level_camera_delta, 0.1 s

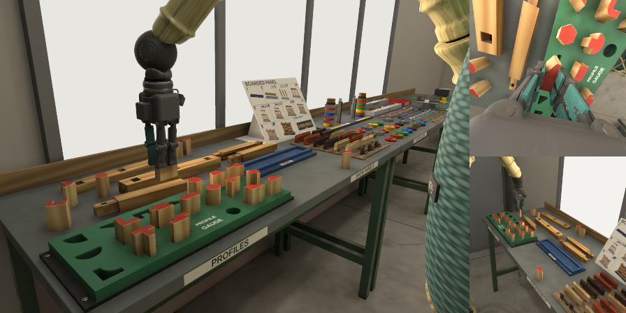R -165 221 706, 0 100 1, 72 1 -69, 19. Base. Camera 354, 0 29 96, 100 -1 0

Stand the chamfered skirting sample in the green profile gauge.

R492502469499499500490 B500500500
